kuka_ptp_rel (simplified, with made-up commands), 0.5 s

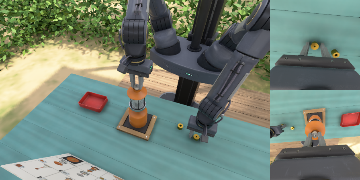R joints -27 44 -6 74 -15 70 16, 530 -45 268, 0 0 -100, 22 -98 0, 21. L joints -1 53 -13 104 -25 24 28, 453 234 15, 0 0 -100, 21 -98 0, 39. Torso joints 540. Base. Camera 894 230 710, -55 -43 -72, -59 81 -4

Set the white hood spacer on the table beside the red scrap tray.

R: PTP_REL {A1 -0.92, A2 -2.18, A3 0.24, A4 -4.00, A5 0.31, A6 6.26, A7 -0.71}
R: GRIP(16.7)
L: PTP_REL {A1 -1.43, A2 -5.22, A3 0.70, A4 1.31, A5 0.83, A6 4.32, A7 -0.47}
L: GRIP(46.1)
